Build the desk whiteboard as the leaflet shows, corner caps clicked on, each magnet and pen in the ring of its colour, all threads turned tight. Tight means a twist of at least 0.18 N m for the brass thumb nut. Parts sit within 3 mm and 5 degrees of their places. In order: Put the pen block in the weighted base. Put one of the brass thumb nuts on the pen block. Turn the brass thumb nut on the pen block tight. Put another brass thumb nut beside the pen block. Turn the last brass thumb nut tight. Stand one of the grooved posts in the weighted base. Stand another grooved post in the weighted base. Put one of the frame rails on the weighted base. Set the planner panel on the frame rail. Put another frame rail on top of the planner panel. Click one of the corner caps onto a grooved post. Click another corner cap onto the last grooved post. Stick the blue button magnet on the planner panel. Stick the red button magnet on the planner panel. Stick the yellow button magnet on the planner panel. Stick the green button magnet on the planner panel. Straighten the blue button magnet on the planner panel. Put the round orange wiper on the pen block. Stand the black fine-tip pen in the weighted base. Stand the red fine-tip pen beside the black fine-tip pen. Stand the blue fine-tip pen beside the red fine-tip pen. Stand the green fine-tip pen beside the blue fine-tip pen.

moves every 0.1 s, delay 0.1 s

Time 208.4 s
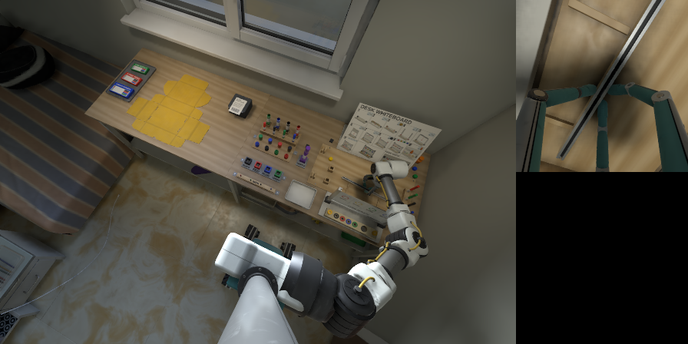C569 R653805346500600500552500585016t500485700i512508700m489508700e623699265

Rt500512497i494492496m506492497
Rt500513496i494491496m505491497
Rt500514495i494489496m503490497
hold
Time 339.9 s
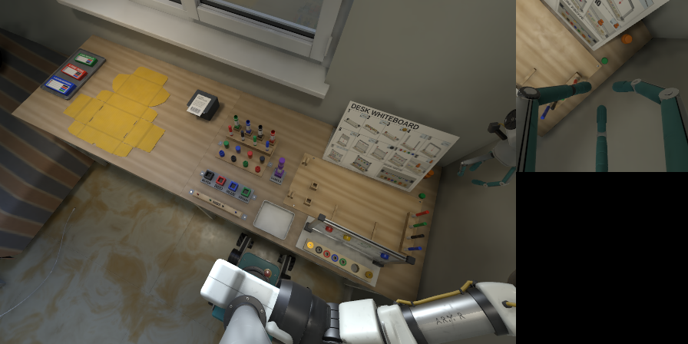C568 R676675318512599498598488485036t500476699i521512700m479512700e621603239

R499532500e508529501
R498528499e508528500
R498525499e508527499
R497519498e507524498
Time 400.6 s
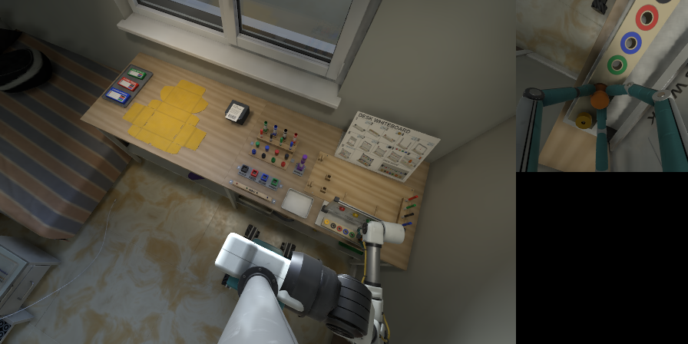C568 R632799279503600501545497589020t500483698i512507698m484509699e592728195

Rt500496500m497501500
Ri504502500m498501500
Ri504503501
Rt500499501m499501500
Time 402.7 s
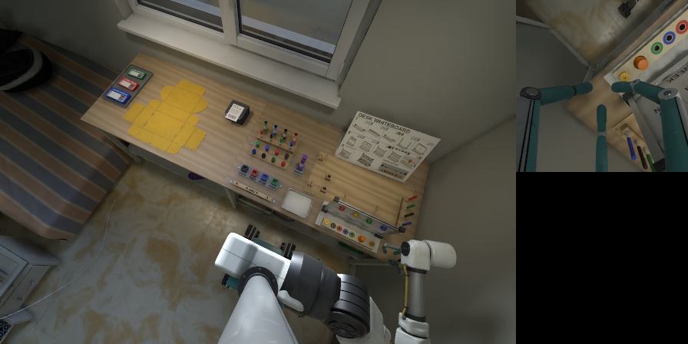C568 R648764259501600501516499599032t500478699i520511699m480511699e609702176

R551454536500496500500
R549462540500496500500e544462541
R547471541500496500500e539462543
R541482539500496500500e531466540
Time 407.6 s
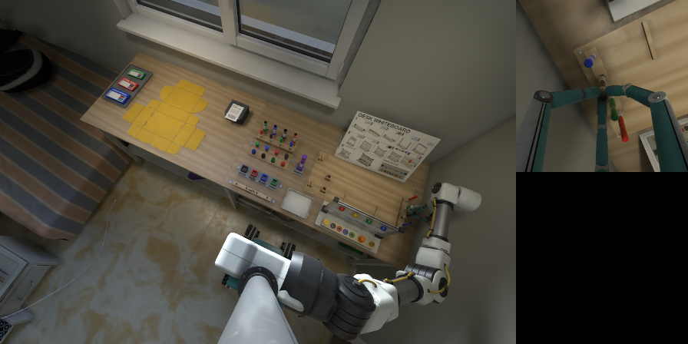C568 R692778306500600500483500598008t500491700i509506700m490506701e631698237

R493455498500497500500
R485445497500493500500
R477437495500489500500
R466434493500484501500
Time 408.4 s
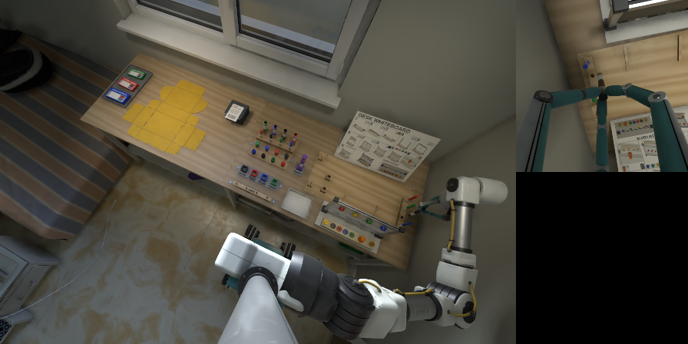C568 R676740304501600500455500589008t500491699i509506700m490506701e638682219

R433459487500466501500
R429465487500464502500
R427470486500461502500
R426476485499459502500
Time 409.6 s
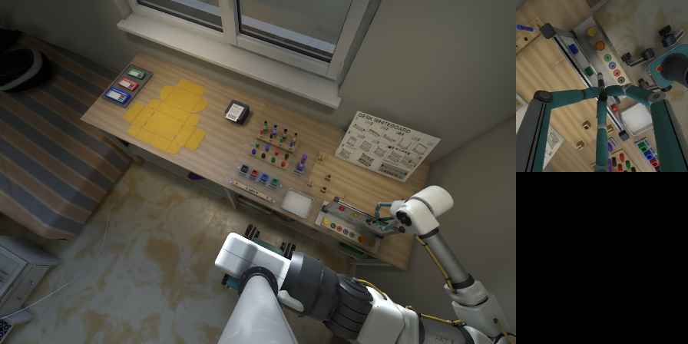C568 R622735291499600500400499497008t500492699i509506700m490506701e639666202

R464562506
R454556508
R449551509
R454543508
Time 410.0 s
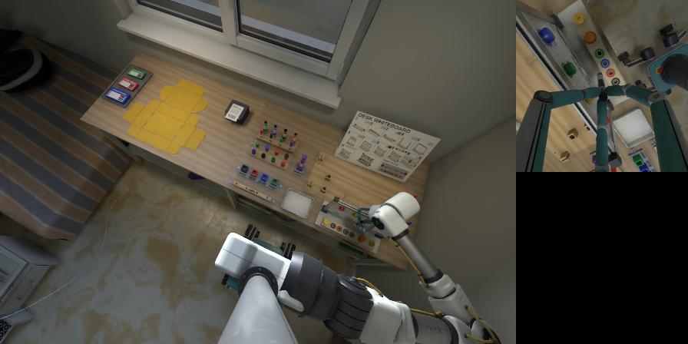C568 R612754293498600499400498495008t500492699i509506700m490506701e637679206

R463536506
R478528504
R489522502
R496515500
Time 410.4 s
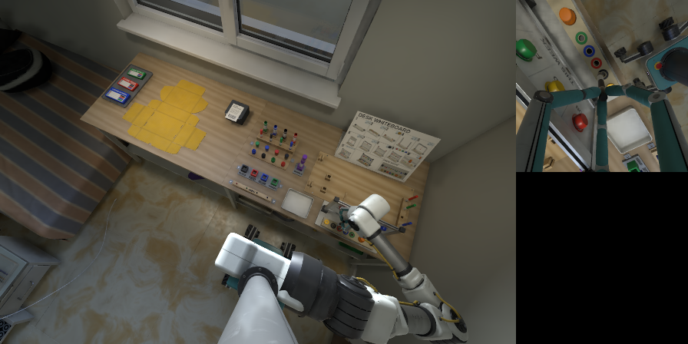C568 R599768296499600499400499496008t500492699i509506700m490506701e631696211

R499510499
R499505499
R499502500
hold
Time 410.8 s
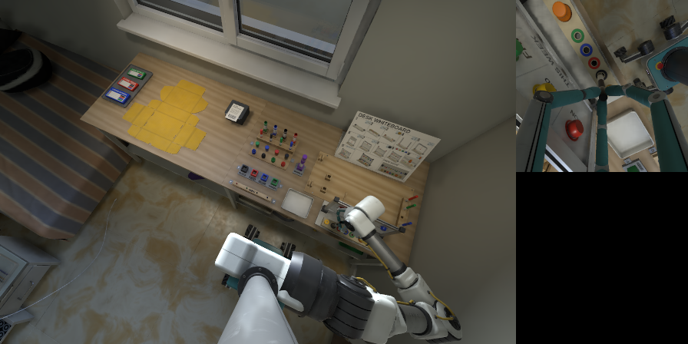C568 R598772296499600500400499496008t500492699i509506700m490506701e630697210

R499500500
hold
hold
hold
hold
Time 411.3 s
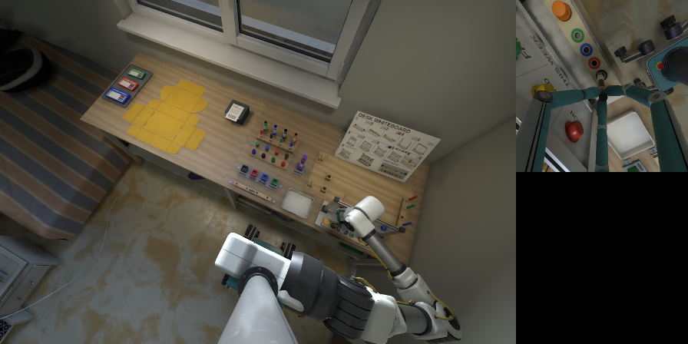C568 R598773296499600500400499496008t500492699i509506700m490506701e630697210

hold
hold
R499499500
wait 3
R500500500500500503500
R501501500500500506500
R502501500500500506500
R500502500
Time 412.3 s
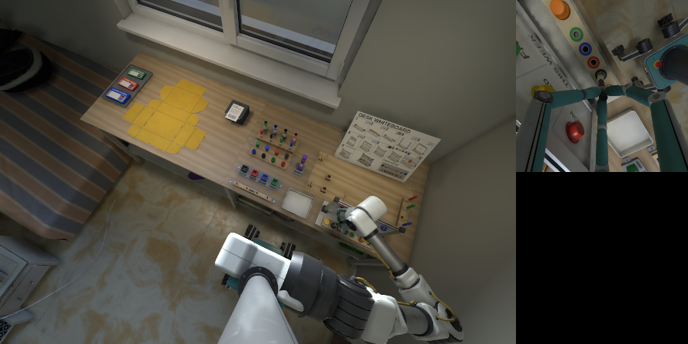C568 R599773296495600500400495496008t500492699i509506700m490506701e631696210

R499502499
R498503499
R498504499
R498505500
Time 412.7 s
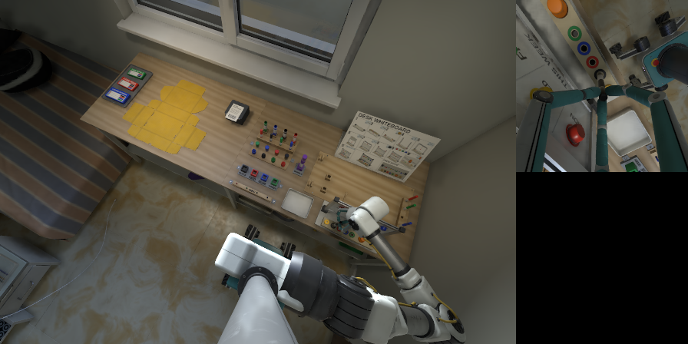C568 R599774296493600500400493495008t500492699i509506700m490506701e631695209

R499504500
hold
hold
hold
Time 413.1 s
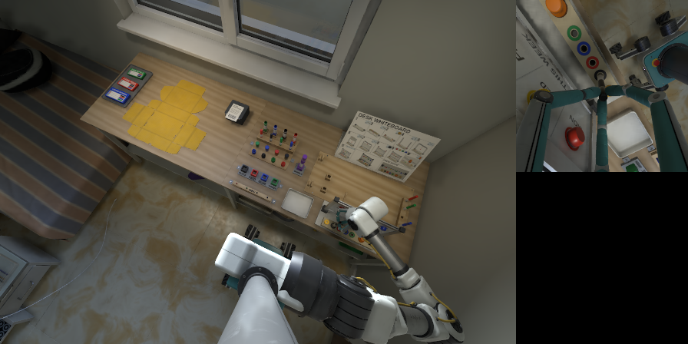C568 R599776296493600500400493495008t500492699i509506700m490506701e631696209

R498502499
R498505500
R498509500
R498510500
R499508499
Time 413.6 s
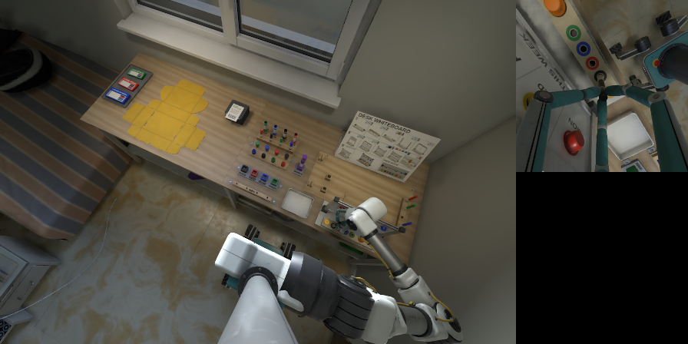C568 R599778296493600500400493495008t500492699i509506700m490506701e630697209

R499505500
R499502500
hold
hold
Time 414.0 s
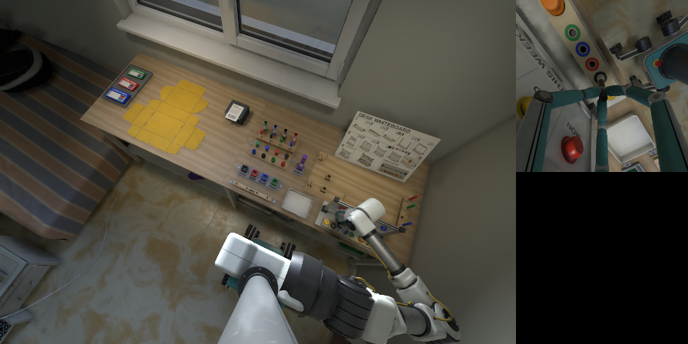C568 R599780296493600500400493495008t500492699i509506700m490506701e630698209

Rt500499500i498499499m502499499
Rt500499500i499499500m501500500
Ri501500500m499500500
Ri501501500m499501500
Rt500499500i502501500m498501500
Rt500498500i502501500m498501500
Rt500494500i504502500m496502500
Rt500492500i506503499m495503499
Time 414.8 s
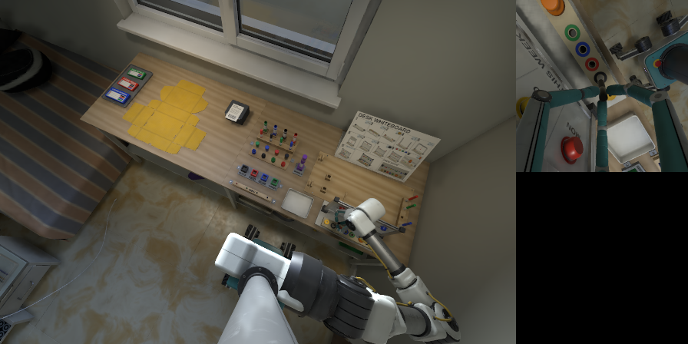C568 R599780296493600500400493495015t500488700i512508701m487507701e630698209

Ri504502499
Rm498501499
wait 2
R499497500
R499489500
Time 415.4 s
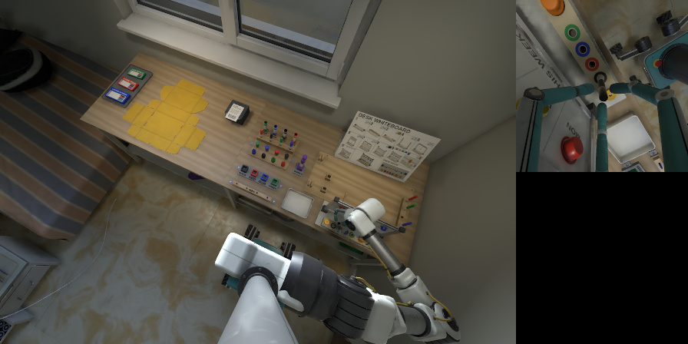C568 R599780296493600500400493495026t500481700i517510700m483510700e630698209

R499480499
R500477496
R502479491500501500500
R509480484500502500500m501500500
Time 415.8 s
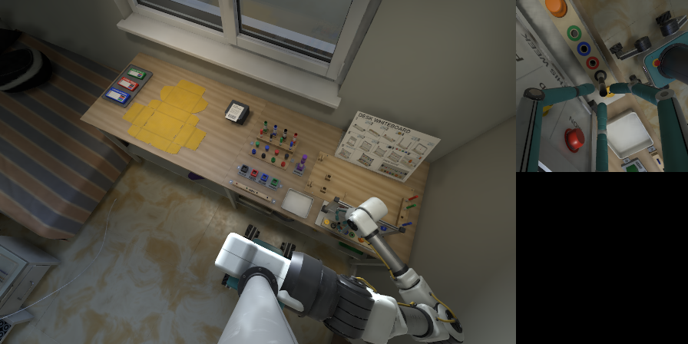C568 R599775296493600500400493495026t500481700i517510700m483510700e631695209

R518477480
R530467482500503500500
R539456489499503500500
R546447500499505500500
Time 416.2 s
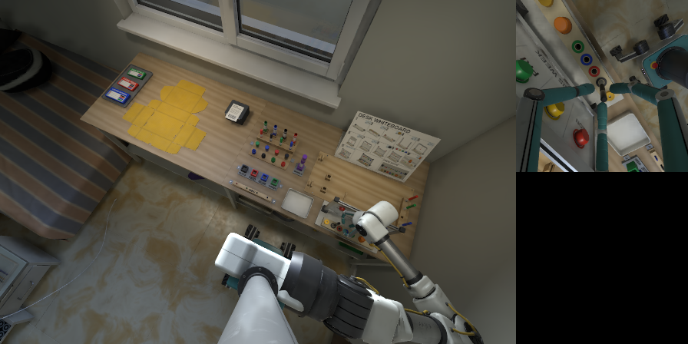C568 R604768290493600500400493498026t500481700i517510700m484510700e635683203

R549445510499507500500
R552449519499513499500
R553458526499518498500
R552475533499526498500
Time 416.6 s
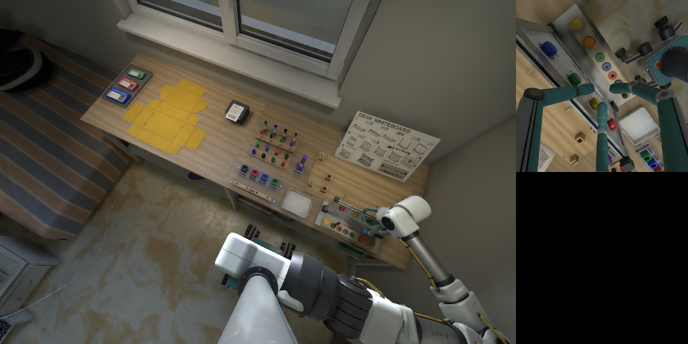C568 R621750292493600500400493506026t500481700i517510700m484510700e639669201

R549493537498532498500
R546514541498538497500
R543529544498541496500
R540542545499540496500
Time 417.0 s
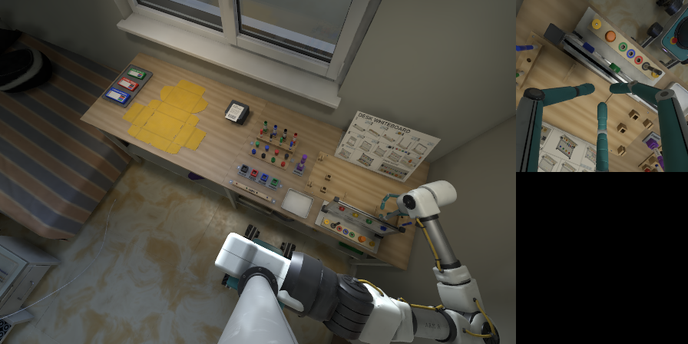C568 R639746304495600500408495540026t500481700i517510700m484510700e638680212

R536549544499536496500
R533554542500529497500
R530553540500522497500
R524546533500514497500
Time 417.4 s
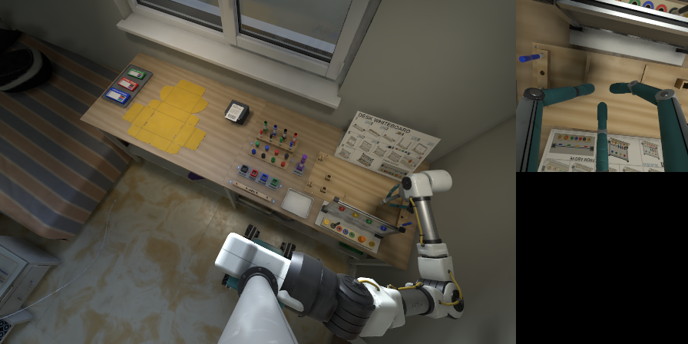C568 R653761319497600500434499575026t500481700i517510700m484510700e634694229

R518536525
R510521514
R504510506501501498500
hold
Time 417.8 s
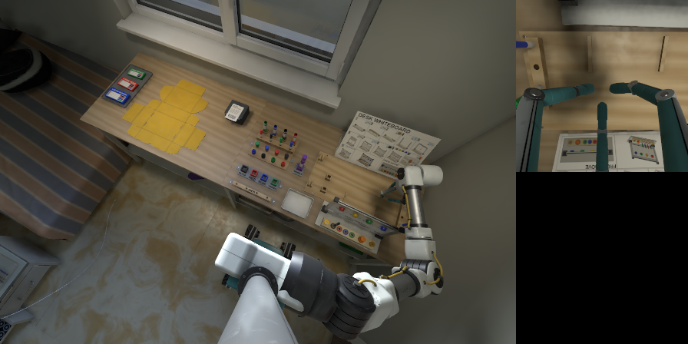C569 R661776328499600499444500583026t500481700i517510700m484510700e629700242

hold
hold
hold
B505492500
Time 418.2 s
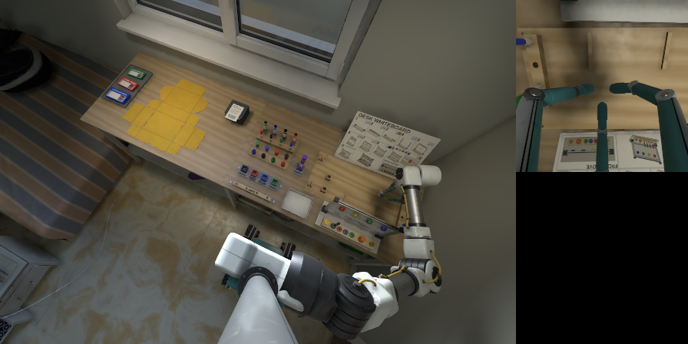C568 R661776329500600500444500583026t500481700i517510700m484510700e629701242

B512478499
B519464499
B522457499
B521458499
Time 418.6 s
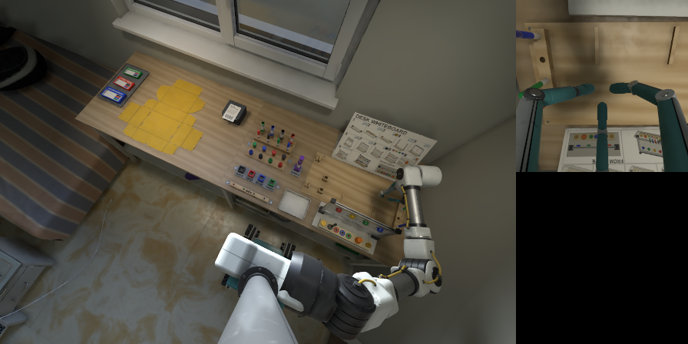C569 R665775327501600500444501583026t500481700i517510700m484510700e637701240

B516469499
B508486500
hold
hold
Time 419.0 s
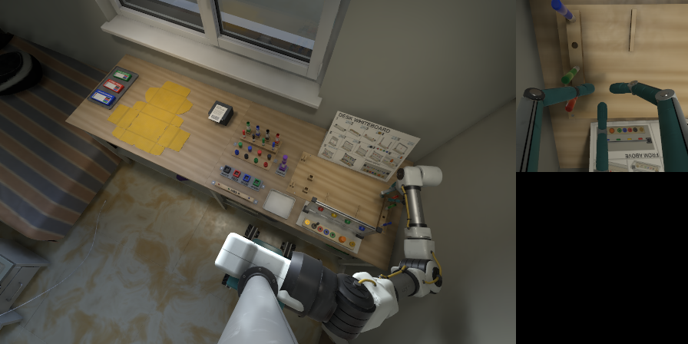C568 R658778329499600500444499583026t500481700i517510700m484510700e624701243

hold
hold
hold
hold
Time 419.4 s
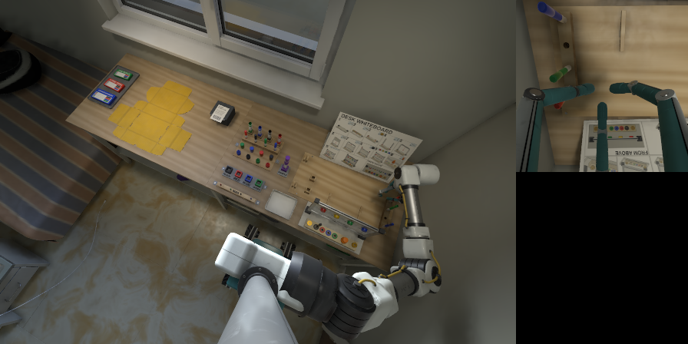C569 R660775329501600500444501583026t500481700i517510700m484510700e630701242

hold
hold
hold
hold
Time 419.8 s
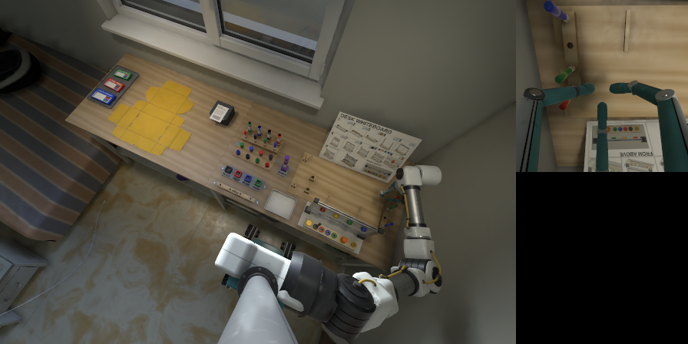C568 R661776329500600500444500583026t500481700i517510700m484510700e629701242

R507493500500506500500 B500500500
R518488500500512500500
R532483499500523500500
R538484499500530500500
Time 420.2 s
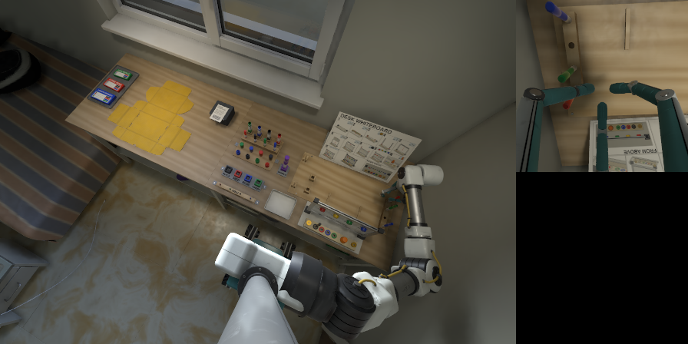C568 R664775329500600500449500586026t500481700i517510700m484510700e630700243

R538491499500533500500
R532501499500531499500
R521513499500523499500
R512521499500515499500
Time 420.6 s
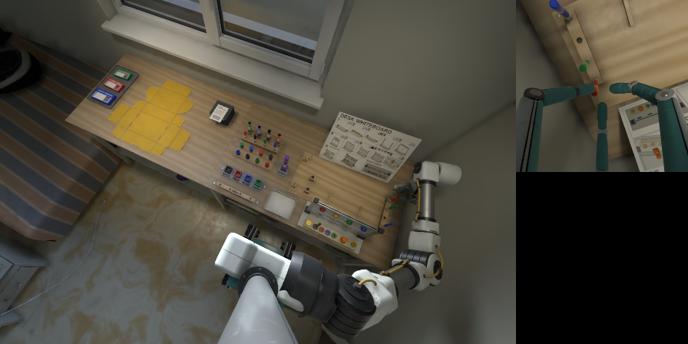C569 R678772328499600500486500599026t500481700i517510700m484510700e629698250

R504523499
R501521499500503499500
R498515500
R498509500
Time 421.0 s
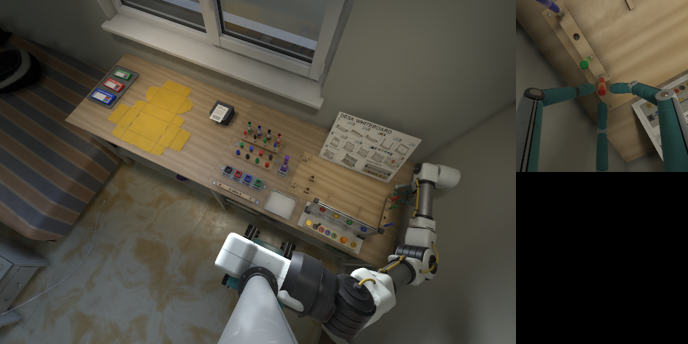C569 R680779328500600500496500600026t500481700i517510700m484510700e627700252

R499504499
R499502499
hold
hold
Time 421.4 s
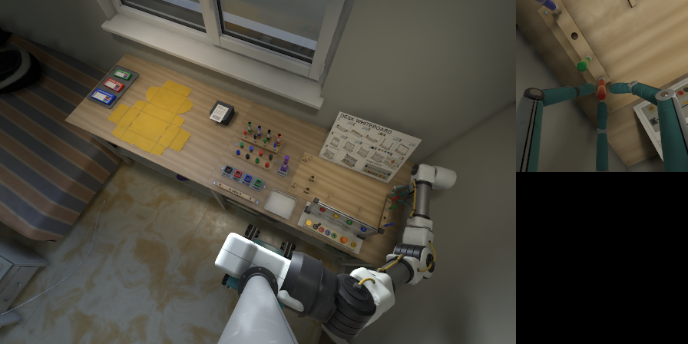C569 R680783328500600500496500600026t500481700i517510700m484510700e627701253

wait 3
R498498499
hold
hold
Rt500504501i496497501m504497501
hold
Rt500505500i496497500m504497500
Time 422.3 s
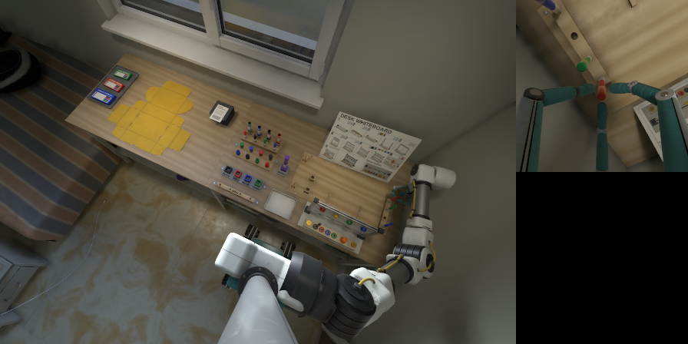C569 R680783328500600500496500600024t500482700i516510700m485509700e627701253

Rt500507499i494496499m506497499
Rm505497499
hold
Rt500505499i495498499m504497499
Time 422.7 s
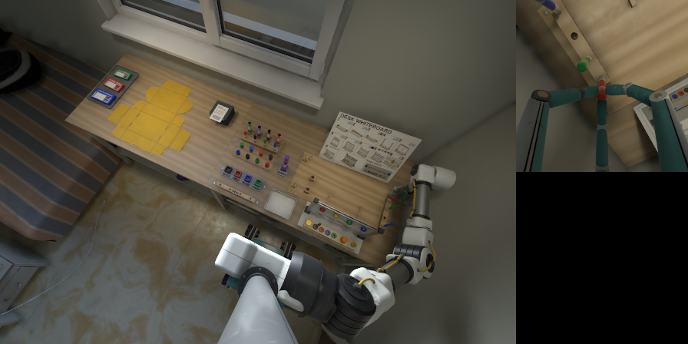C569 R680783328500600500496500600011t500489700i511506700m490506700e627701253

Rt500507499i492497498m506496499
Rt500508498m507496498
Ri491495497m507495498
R498498499t500507497m508494497
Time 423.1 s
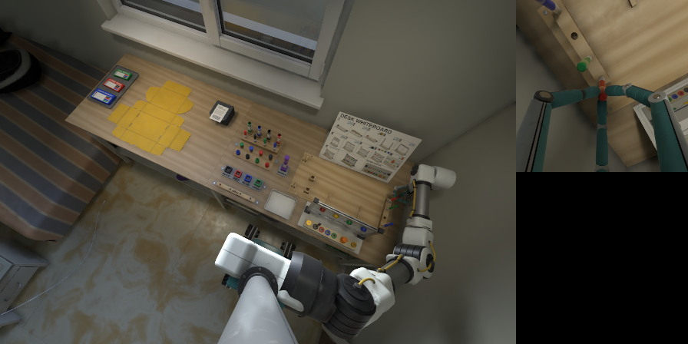C569 R680783328500600500496500600009t500491700i509506701m490506701e627701253

Rt500506497i492494497
hold
R499497499
R499489499
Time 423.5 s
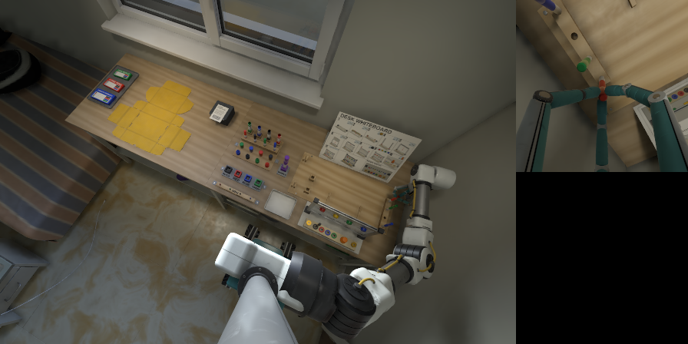C569 R680783328500600500496500600009t500491699i509506700m490506701e627701253

R498480499
R497473500500496500500
R493472501500490500500
R484471505500480501500
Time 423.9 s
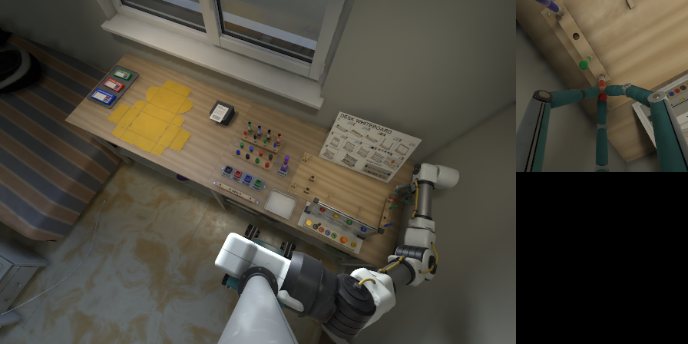C569 R680777328500600500493500600008t500491699i509505700m490506701e628699251

R473469510500472501500
R459465515500464501500
R447462520500459500500
R439461523500455501500
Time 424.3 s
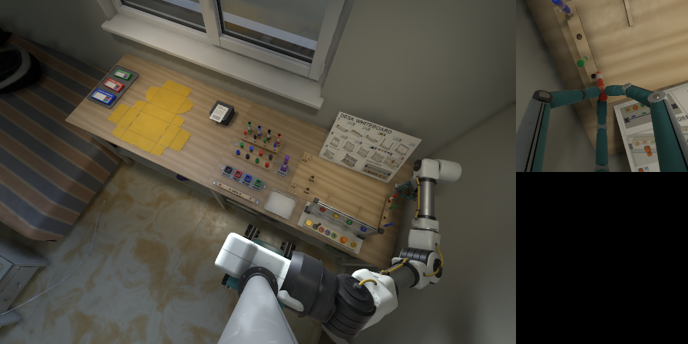C568 R670766332500600500461500592008t500491699i509505700m490506701e630697249

R436463523500454501500
R434467523500454501500
R434470522500454501500
R434473522500455501500e499492517
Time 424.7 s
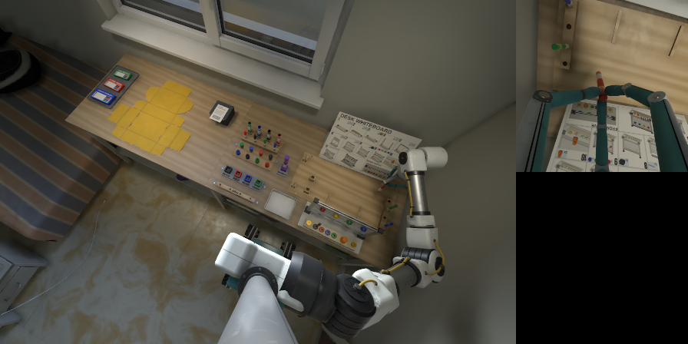C569 R652756340500600500423500564008t500491699i509505700m490506701e630696251

R437475522500457501500e503484519
R446479519500463501500e503483518
R458484515500471501500
R474490509500482501500
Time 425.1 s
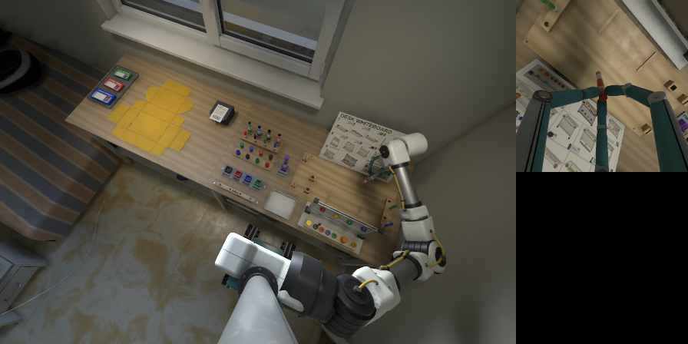C569 R631747347499600500402499518008t500491699i509505700m490506701e631692257

R486495504
hold
R498498499501500501500
hold
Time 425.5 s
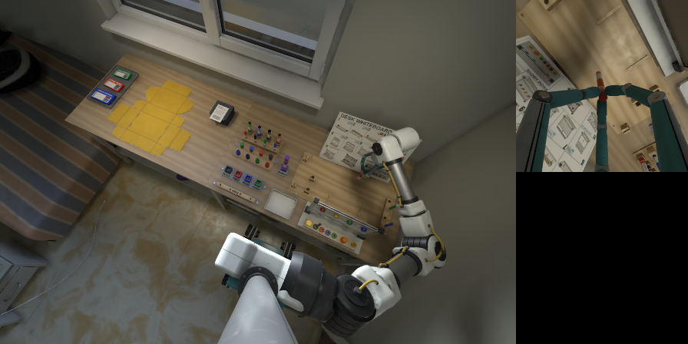C569 R625745349499600499400499502008t500491699i509505700m490506701e630690260

hold
R499499500500500500500
B499501500
B493506500
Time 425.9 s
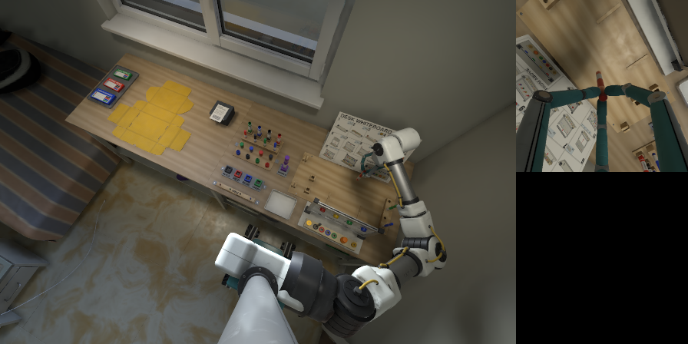C569 R625745350498600500400498502008t500491699i509505700m490506701e630690259

B482515500
B469525500
B460533500
B457535500
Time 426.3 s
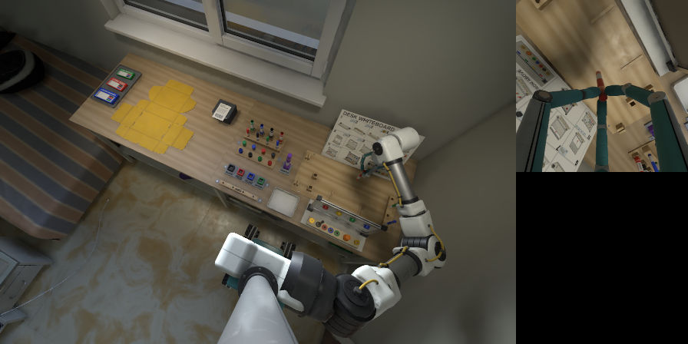C569 R622746350497600500400497502008t500491699i509505700m490506701e626690260

R495497501500500499500 B459533500
B466526501
B478516501
hold
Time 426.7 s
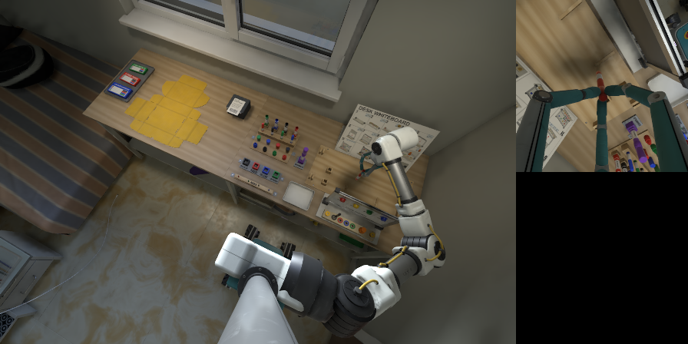C569 R625744350499600500400499502008t500491699i509505700m490506701e632690260

hold
hold
hold
hold
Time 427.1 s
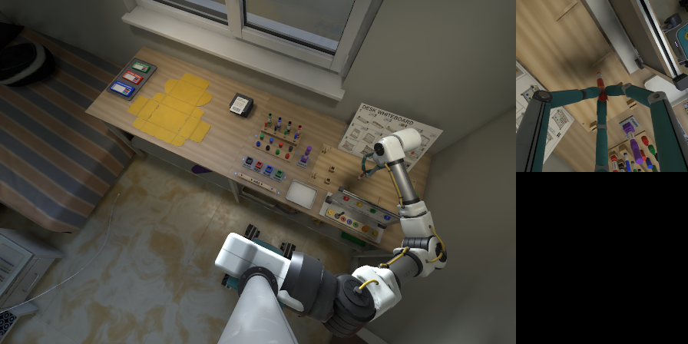C569 R626745349498600500400498502008t500491699i509505700m490506701e632690258

R494497500
hold
hold
hold
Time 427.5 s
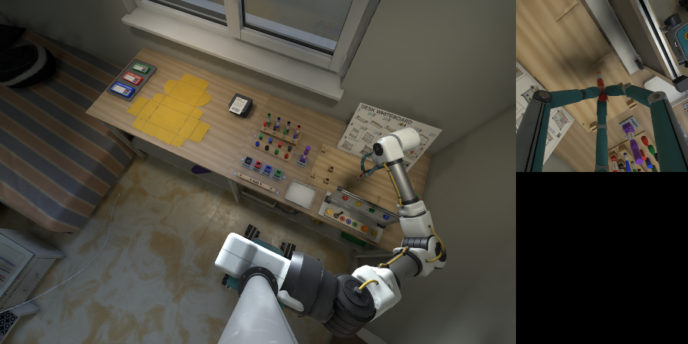C569 R624745350498600500400498502008t500491699i509505700m490506701e630690260

hold
hold
hold
hold
